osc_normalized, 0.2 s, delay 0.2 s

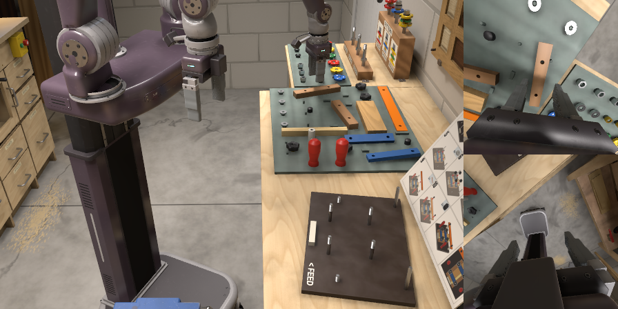R 321 -138 1162, 0 0 -100, 0 -100 0, 94. L 331 582 940, 0 1 -100, -68 74 0, 50. Base. Camera 816 -929 1630, -41 73 -54, 89 46 -4

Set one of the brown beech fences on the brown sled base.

[0.000, 0.000, 0.000, 0.000, 0.000, 0.000, -1.00, 0.010, 0.000, -0.134, -0.017, 0.003, 0.001, -0.07, 0.000, 0.000, 0.000]
